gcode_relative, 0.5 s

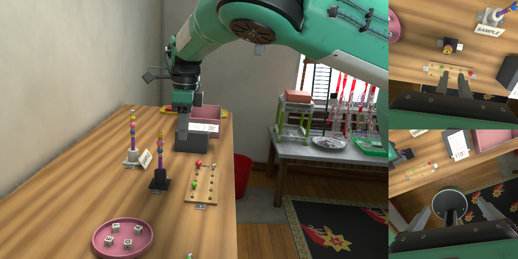R 479 -139 352, 0 0 -100, 0 -100 0, 110. L 634 66 144, 0 -1 -100, 18 -98 1, 22. Base. Camera 413 770 414, 25 -91 -33, -96 -28 5

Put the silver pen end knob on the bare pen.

T1 G91 G1 X0.2 Y-0.4 Z-0.1
T2 G91 G1 X-49.6 Y-67.5 Z-55.5
